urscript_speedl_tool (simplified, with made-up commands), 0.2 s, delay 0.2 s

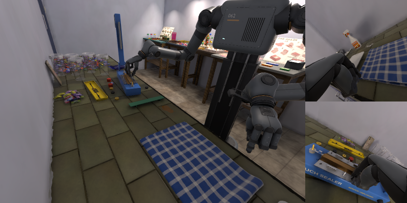R -135 323 926, -13 99 -10, -97 -15 -21, 3, tips 16 37 124, 24 55 126, 6 58 124, -14 43 56. L 318 323 293, -10 94 -32, 31 34 89, 0, tips 24 -44 81, 24 -47 124, 6 -44 75, -13 -41 67. Base. Camera 395, 2 50 87, 100 -4 0

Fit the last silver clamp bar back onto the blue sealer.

right: speedl(in_tool([0.000, 0.000, 0.000, 0.00, 0.00, 0.00]), a=5)
right: rq_move(218)
right: set_thumb([0.005, -0.024, -0.002])
right: set_index([0.006, 0.032, -0.005])
right: set_middle([0.000, 0.024, 0.000])
right: set_ring([0.000, -0.010, 0.020])
left: speedl(in_tool([0.000, 0.000, 0.000, 0.00, 0.00, 0.00]), a=5)
left: rq_move(255)
left: set_thumb([0.000, 0.000, 0.000])
left: set_index([0.000, 0.000, 0.000])
left: set_middle([0.000, 0.000, 0.000])
left: set_ring([0.000, 0.000, 0.000])
set_base([0.000, 0.000, 0.00])
